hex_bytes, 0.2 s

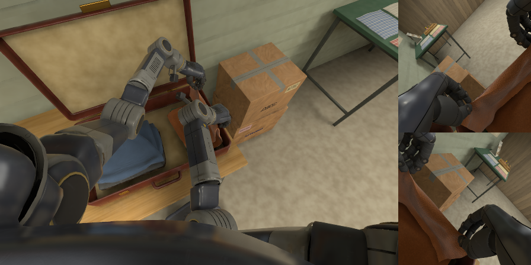R 64 652 377, 3 100 2, 75 -3 66, 0, tips 17 45 122, 22 60 126, 4 59 125, -13 54 122, -27 56 109. L -11 646 555, 5 100 1, -98 5 -20, 0, tips 17 -43 123, 21 -58 126, 4 -55 125, -13 -50 122, -27 -52 109. Base. Head 11 63. Camera 1622, 0 89 45, 100 0 0

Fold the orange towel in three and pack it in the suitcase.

8227918327ED800801FFF80080080080080080080080080080080080080080080081A8758338137F6801FFF800800800800800800800800800800800800800800800800800800800800
